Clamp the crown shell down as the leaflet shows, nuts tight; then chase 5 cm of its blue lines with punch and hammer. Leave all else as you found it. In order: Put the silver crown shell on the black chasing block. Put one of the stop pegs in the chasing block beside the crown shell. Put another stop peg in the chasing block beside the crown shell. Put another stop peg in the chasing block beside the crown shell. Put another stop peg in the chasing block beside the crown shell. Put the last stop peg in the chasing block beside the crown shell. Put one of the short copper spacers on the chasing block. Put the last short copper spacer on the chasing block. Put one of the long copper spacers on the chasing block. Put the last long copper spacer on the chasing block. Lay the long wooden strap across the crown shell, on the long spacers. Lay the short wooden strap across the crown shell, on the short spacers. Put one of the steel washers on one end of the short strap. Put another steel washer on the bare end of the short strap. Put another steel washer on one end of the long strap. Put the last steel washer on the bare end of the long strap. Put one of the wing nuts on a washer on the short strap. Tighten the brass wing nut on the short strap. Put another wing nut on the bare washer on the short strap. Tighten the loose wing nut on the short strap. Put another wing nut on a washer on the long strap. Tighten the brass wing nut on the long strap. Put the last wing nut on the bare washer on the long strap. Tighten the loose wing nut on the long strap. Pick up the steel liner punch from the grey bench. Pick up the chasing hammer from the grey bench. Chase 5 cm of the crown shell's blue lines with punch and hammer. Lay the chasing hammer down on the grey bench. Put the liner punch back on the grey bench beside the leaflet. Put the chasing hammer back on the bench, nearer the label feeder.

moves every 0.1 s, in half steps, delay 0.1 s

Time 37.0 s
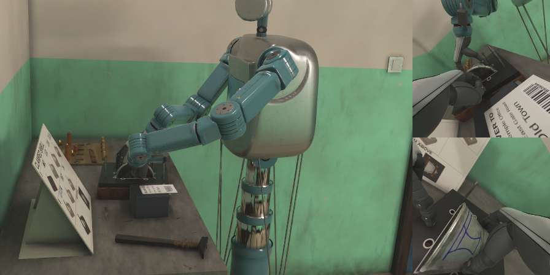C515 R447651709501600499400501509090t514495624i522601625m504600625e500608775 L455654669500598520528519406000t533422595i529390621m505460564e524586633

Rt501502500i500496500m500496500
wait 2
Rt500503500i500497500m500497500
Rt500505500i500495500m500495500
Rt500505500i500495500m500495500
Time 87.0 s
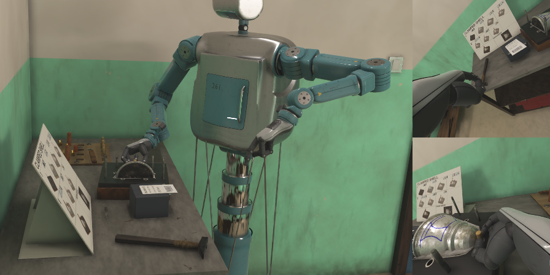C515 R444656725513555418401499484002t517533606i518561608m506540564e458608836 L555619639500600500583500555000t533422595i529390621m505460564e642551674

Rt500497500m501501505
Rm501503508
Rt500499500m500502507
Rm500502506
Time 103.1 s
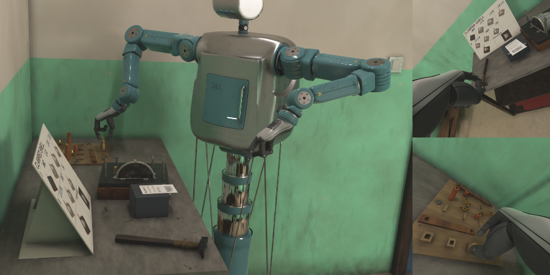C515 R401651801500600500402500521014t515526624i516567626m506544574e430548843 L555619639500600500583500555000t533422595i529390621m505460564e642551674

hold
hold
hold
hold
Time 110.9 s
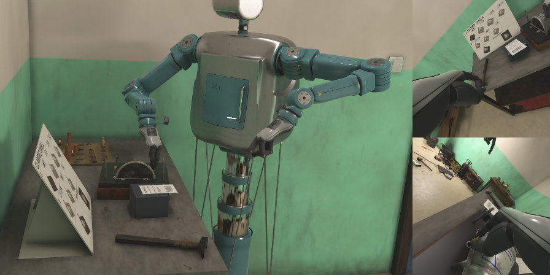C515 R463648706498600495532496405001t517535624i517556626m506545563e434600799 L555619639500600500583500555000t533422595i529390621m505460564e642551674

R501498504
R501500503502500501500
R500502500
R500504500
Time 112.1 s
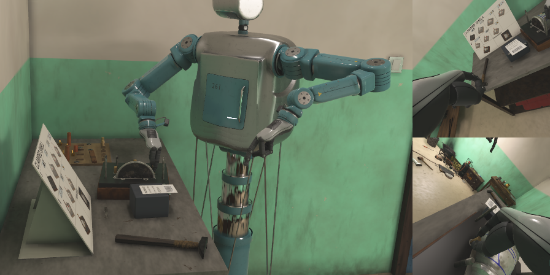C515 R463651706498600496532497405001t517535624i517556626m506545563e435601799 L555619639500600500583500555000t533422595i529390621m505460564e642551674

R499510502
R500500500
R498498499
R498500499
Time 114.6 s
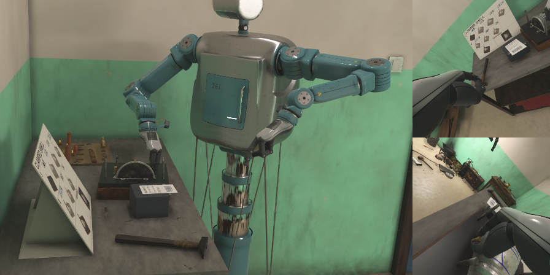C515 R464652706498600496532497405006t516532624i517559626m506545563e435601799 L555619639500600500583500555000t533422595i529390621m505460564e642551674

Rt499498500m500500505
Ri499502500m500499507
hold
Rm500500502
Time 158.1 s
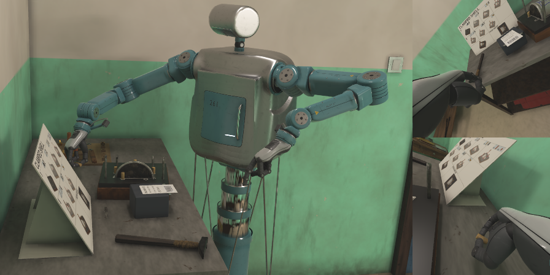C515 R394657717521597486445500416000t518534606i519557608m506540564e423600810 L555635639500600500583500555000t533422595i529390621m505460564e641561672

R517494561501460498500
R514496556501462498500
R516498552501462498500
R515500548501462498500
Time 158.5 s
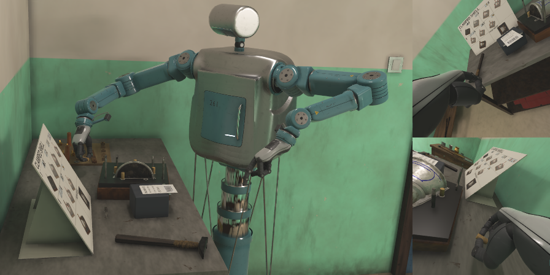C515 R398656730523597493471500404000t518534606i519557608m506540564e423595820 L555635639500600500583500555000t533422595i529390621m505460564e641561672

R515500543500462500500
R514500539500462500500
R514502532501462498500
R514504528501462498500
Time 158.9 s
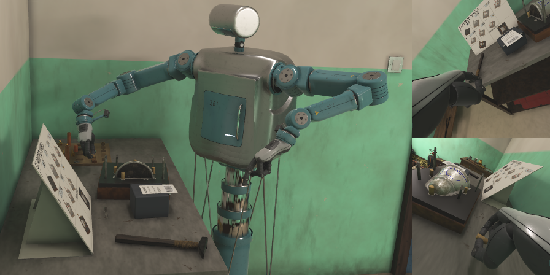C515 R401656739524597499495500400000t518534606i519557608m506540564e424594823 L555635639500600500583500555000t533422595i529390621m505460564e641561672

R515504522500462500500
R515504518500462500500
R514506515500462500500
R513508511502464501500
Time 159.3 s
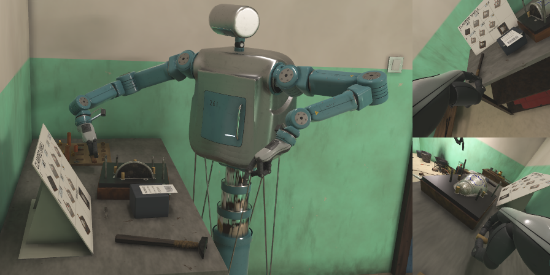C515 R404657745524597506526500403000t518534606i519557608m506540564e424595821 L555635639500600500583500555000t533422595i529390621m505460564e641561672

R514508507503464499500
R513508505501462498500
R514510503500462500500
R513510500500462500500
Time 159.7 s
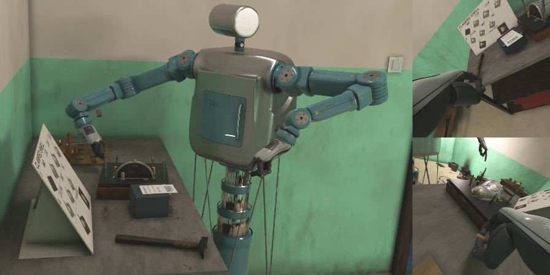C515 R407658747522597512548500412000t518534606i519557608m506540564e423598815 L555635639500600500583500555000t533422595i529390621m505460564e641561672

R512508502502462501500
R514508503502462501500
R514508503500464500500
R514508503500464500500
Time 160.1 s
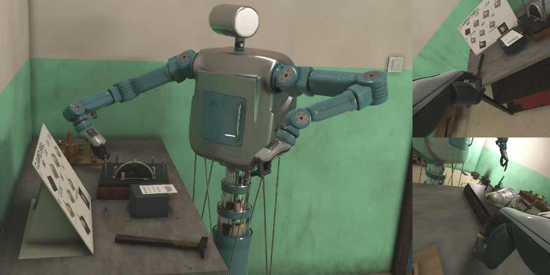C515 R410660748517597518573500432000t518534606i519557608m506540564e423600808 L555635639500600500583500555000t533422595i529390621m505460564e641561672

R513510505502462501500
R514512503500462500500
R514522503500466500500e499504472
R512534502500470500500
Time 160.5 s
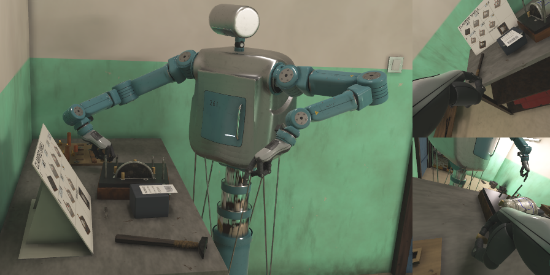C515 R412662749512597522587500452000t518534606i519557608m506540564e423602802 L555635639500600500583500555000t533422595i529390621m505460564e641561672

R508540503502480501500
R504540501
R500526500
hold
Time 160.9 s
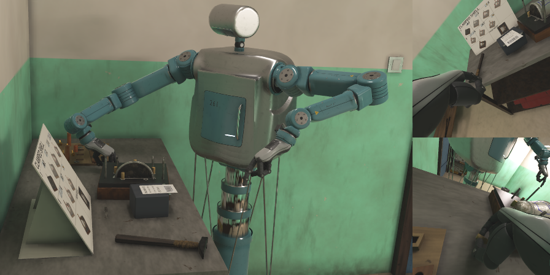C515 R414669750508597524595500468000t518534606i519557608m506540564e424604797 L555635639500600500583500555000t533422595i529390621m505460564e641561672

hold
hold
R500502500
R500504500
R500504500
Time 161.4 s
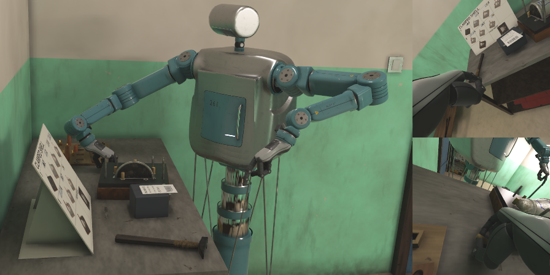C515 R414672750508597524595500468000t518534606i519557608m506540564e424604796 L555635639500600500583500555000t533422595i529390621m505460564e641561672

R500504500
R500506500
R500506500
R500506500
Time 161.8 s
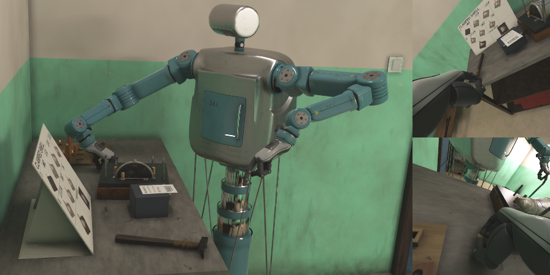C515 R414673749508597524595500468000t518534606i519557608m506540564e424605796 L555635639500600500583500555000t533422595i529390621m505460564e641561672

R500506500
R500500500
Ri500498500
hold
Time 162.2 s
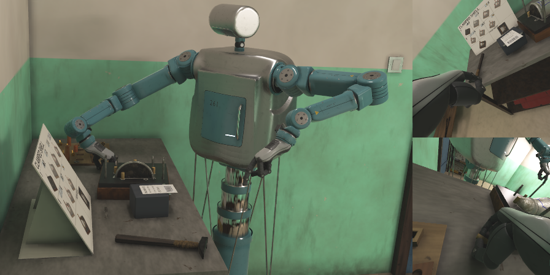C515 R414673749508597524595500468000t518534606i519557608m506540564e425605795 L555635639500600500583500555000t533422595i529390621m505460564e641561672

hold
hold
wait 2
Rt500501500i500499500
Rt500499500i500501500
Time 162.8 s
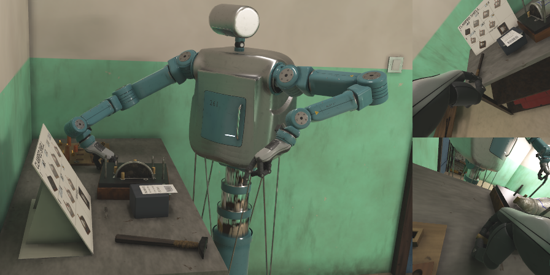C515 R414673749508597524595500468000t518534606i518557608m506540564e424605796 L555635639500600500583500555000t533422595i529390621m505460564e641561672

hold
Rt500498500i500502500
Rt500497500i500503500
Rt500496500i499505500
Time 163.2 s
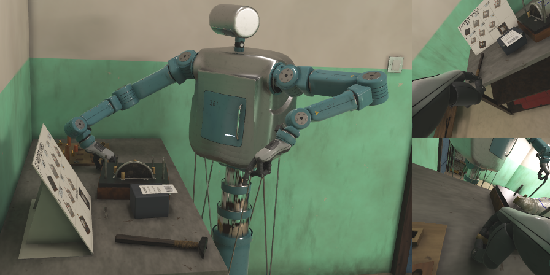C515 R414673749508597524595500468001t518533606i519558608m506540564e424605796 L555635639500600500583500555000t533422595i529390621m505460564e641561672

Rt499494500i498510500m500501505
Rt499497500i498510499m501502507
Ri499508499m501502507
Ri500503500m500502505
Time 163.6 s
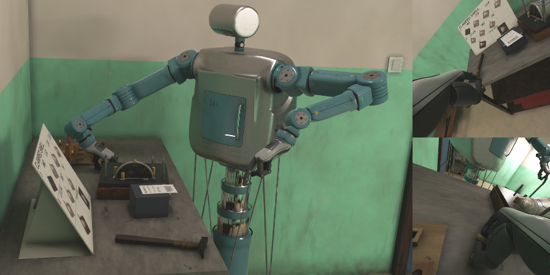C515 R414673749508597524595500468013t517527606i517568607m506541570e425605796 L555635639500600500583500555000t533422595i529390621m505460564e641561672

Ri500498501
Ri500497501m500501502
Rt500501500i500499500
Rt500503499i500498499m500501499
Rt500504499i500497498m500500497
Rm500500497
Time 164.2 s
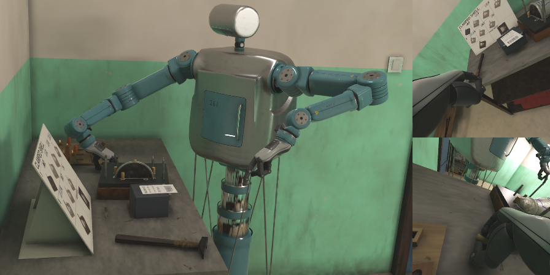C515 R414673749508597524595500468013t517528606i517568608m506543574e425605796 L555635639500600500583500555000t533422595i529390621m505460564e641561672

Rt500497501i500500501m500500499
R500494500m500500503
R500476500498500499500t500497501
R500464500497504501500
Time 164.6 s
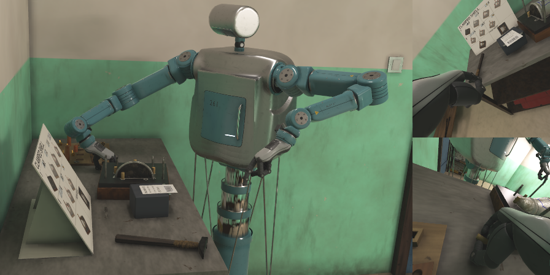C515 R414673749508597524595500468012t517528606i517566607m506543572e424605796 L555635639500600500583500555000t533422595i529390621m505460564e641561672

R499472502497518503500
R501486503494530504500
R501494503494534506500
R501498503494536506500
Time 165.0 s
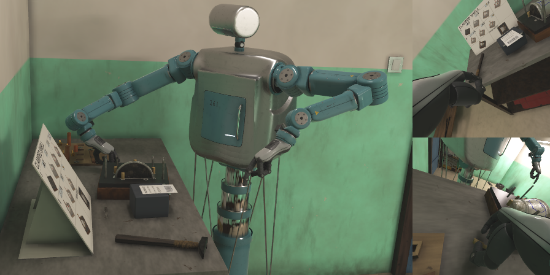C515 R414667750508597521590501457013t517527606i517567608m506543574e424603803 L555635639500600500583500555000t533422595i529390621m505460564e641561672

R499500502494536506500
R501500503492536506500
R501500503491536507500
R501498503493536508500
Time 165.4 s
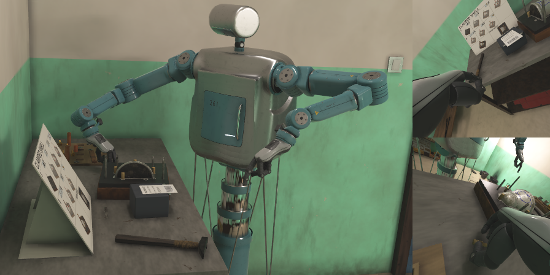C515 R414667750508599514576503435013t517527606i517567608m506543574e424601814 L555635639500600500583500555000t533422595i529390621m505460564e641561672

R501498503494536506500
R501500503494536506500
R501500503494536506500
R501500503494536506500
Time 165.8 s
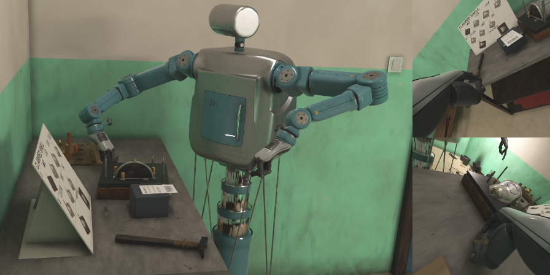C515 R415667750506600507556503417013t517527606i517567608m506543574e426597825 L555635639500600500583500555000t533422595i529390621m505460564e641561672

R501500503494536506500
R501500503494538506500
R499500502496538505500
R499500502497536503500
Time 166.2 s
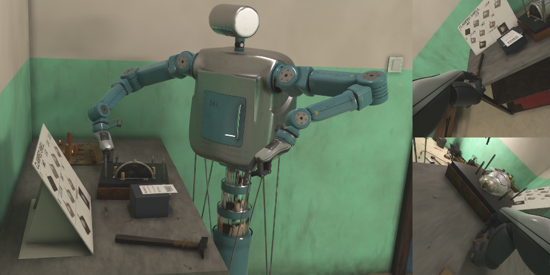C515 R415667750503600503535502406013t517527606i517567608m506543574e427591832 L555635639500600500583500555000t533422595i529390621m505460564e641561672

R502500501497536503500
R502502501497538501500
R502500501499538502500
R502500501500538500500
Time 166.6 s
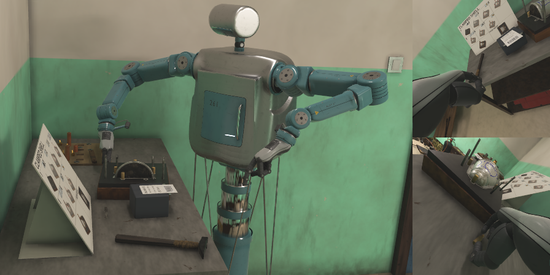C515 R415667750500600500504500400013t517527606i517567608m506543574e428586836 L555635639500600500583500555000t533422595i529390621m505460564e641561672

R500500500500538500500
R501500498500538500500
R501500498500538500500
R500500500500538500500e503506503
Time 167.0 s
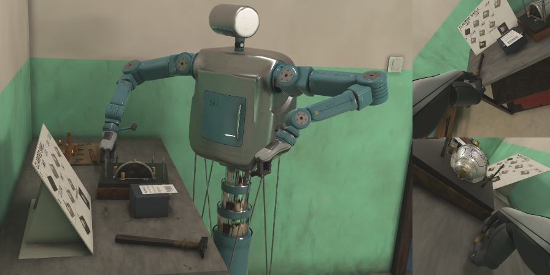C515 R415667750500600500477500403013t517527606i517567608m506543574e429585837 L555635639500600500583500555000t533422595i529390621m505460564e641561672

R500500500500538500500
R498500499500538500500
R500500500500538500500
R500500500499538502500
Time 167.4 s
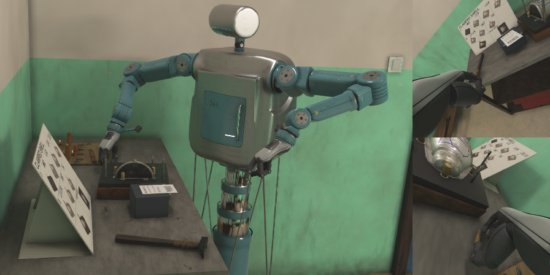C515 R415667750500600500454500411013t517527606i517567608m506543574e430588838 L555635639500600500583500555000t533422595i529390621m505460564e641562672

R498500499499538502500
R500500500500538500500
R500500500500538500500
R500500500500536500500
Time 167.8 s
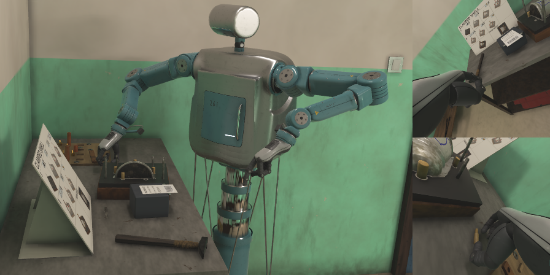C515 R415667750500600500429500430013t517527606i517567608m506543574e432595837 L555635639500600500583500555000t533422595i529390621m505460564e641562672

R500500500500536500500
R500500500500538500500
R500500500500538500500
R500500500500538500500
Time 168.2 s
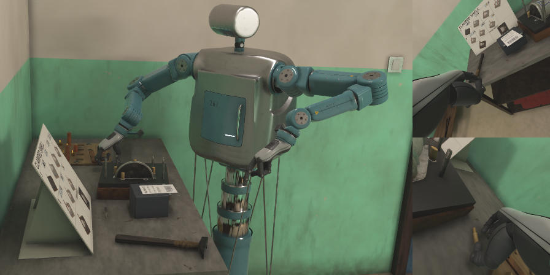C515 R415667750500600499412500452013t517527606i517567608m506543574e435603835 L555635639500600500583500555000t533422595i529390621m505460564e641562672

R501500498500536500500
R501500498499536502500
R500500500495536502500
R499502502491536501500
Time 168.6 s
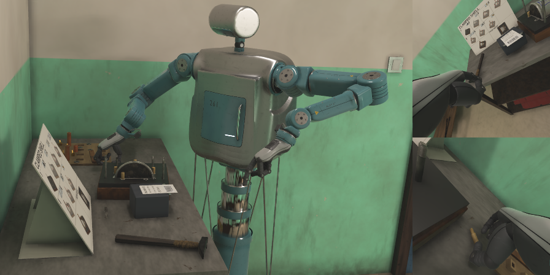C515 R415667750500600499402500478013t517527606i517567608m506543574e439612830 L555635639500600500583500555000t533422595i529390621m505460564e641562672

R501502503487534502500
R502502501480530502500
R500500500473524503500
R499500502471520505500
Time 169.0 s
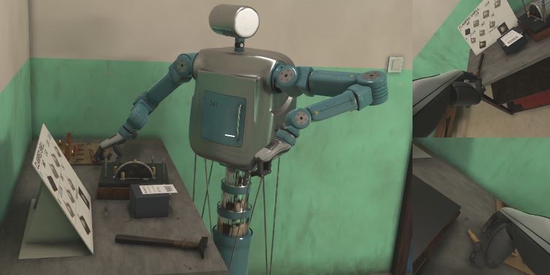C515 R415667750498599489400498503013t517527606i517567608m506543574e443618828 L555635639500600500583500555000t533422595i529390621m505460564e641562672

R501502503466516505500e521494531
R501504503466512507500
R499502502466510507500
R500502500464510506500
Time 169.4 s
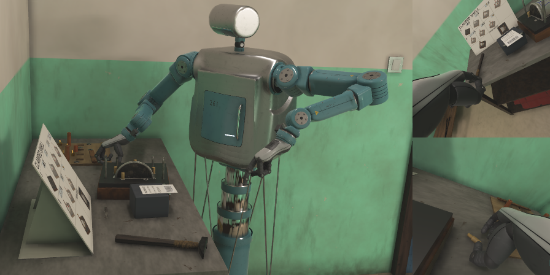C515 R414667750491594467401497516013t517527606i517567608m506543574e448617835 L555635639500600500583500555000t533422595i529390621m505460564e641561672

R500504500463510508500
R502504501463508508500
R502504501463508508500e541508523
R500504500466508507500
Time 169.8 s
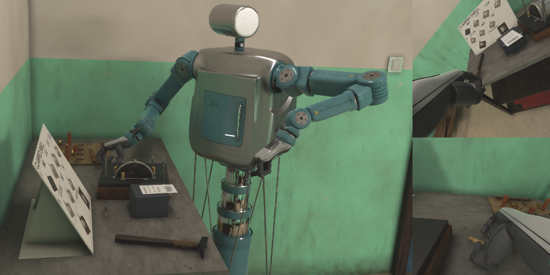C515 R414667749484581444403497524013t517527606i517567608m506543574e456618841 L555635639500600500583500555000t533422595i529390621m505460564e641561672

R500504500466508507500
R500504500468508506500
R502504501477506507500
R502504501483504505500
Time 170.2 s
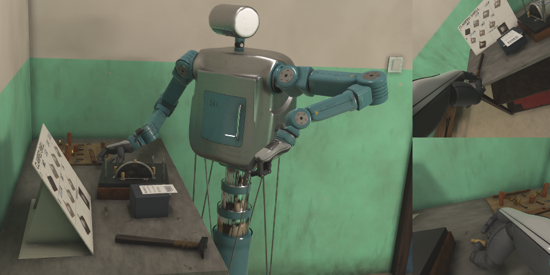C515 R414667748477564427405499530013t517527606i517567608m506543574e465621844 L555635639500600500583500555000t533422595i529390621m505460564e641561672

hold
hold
hold
R498502499
R496508499
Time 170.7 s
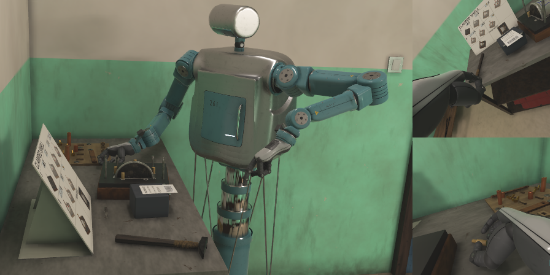C515 R414667748474558423405500532013t517527606i517567608m506543574e470623844 L555635639500600500583500555000t533422595i529390621m505460564e641561672

R496510499500502500500
R496512499
R496512499
R496510499e493500495
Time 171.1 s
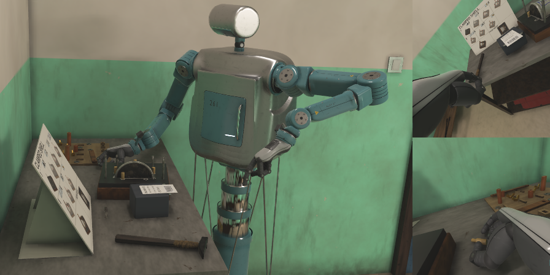C515 R413669748473558423405500532013t517527606i517567608m506543574e470624843 L555635639500600500583500555000t533422595i529390621m505460564e641561672

R496510501
R497508501
R500506500
R500504500
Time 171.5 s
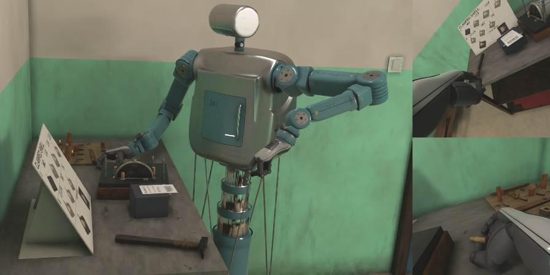C515 R412671748473558423405499532013t517527606i517567608m506543574e470624842 L555635639500600500583500555000t533422595i529390621m505460564e641561672

R500504500
R500506500
R500508500
R500500500
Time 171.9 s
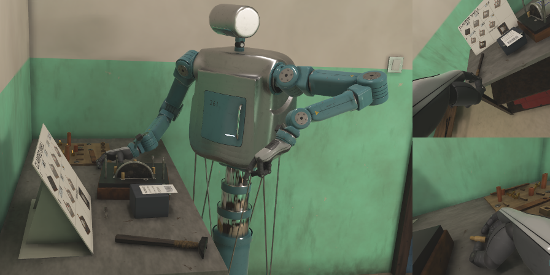C515 R412672748473558423405499532013t517527606i517567608m506543574e470624842 L555635639500600500583500555000t533422595i529390621m505460564e641561672

Rm500501501
hold
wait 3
Rt500505500i500495500
hold
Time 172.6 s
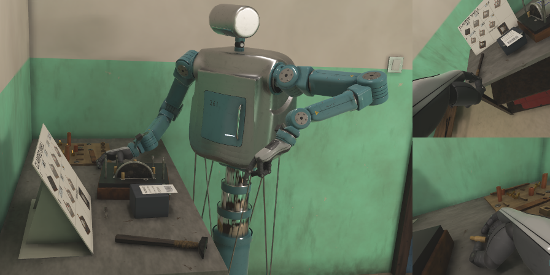C515 R413672748473558423405499532013t517527606i517567608m506544575e470624842 L555635639500600500583500555000t533422595i529390621m505460564e641561672

Ri500495500
Ri501495500
Rt500501500i500495500
Rt501502500i501495500
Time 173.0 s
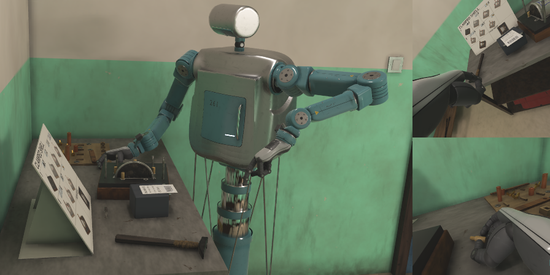C515 R413671748473558423405499532005t517532606i518561608m506544575e470624842 L555635639500600500583500555000t533422595i529390621m505460564e641561672

Rt500503500i500495500
Rt500503500i501495500
Rt500500499i500499499m500500499
Rt501502498i501497497m500500498
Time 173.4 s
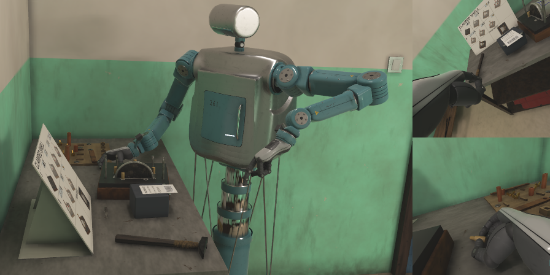C515 R413671748473558423405499532001t518534607i518556609m506544575e470624842 L555635639500600500583500555000t533422595i529390621m505460564e641561672

R500502500m500500497
Rm500500497
Rm500500497
Rt500503498i501496498m500500497
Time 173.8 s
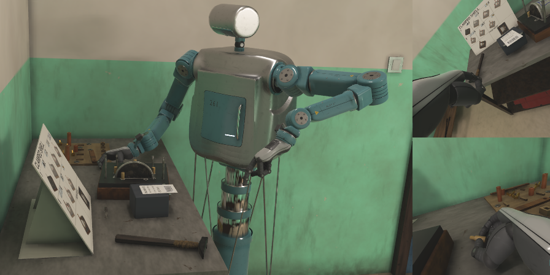C515 R412672748473558423405499532001t518534606i519556608m506544572e470624842 L555635639500600500583500555000t533422595i529390621m505460564e641561672

Rm500500497
R500502500t500505498i501494497m500500497
Rm500500497
Rm500500497
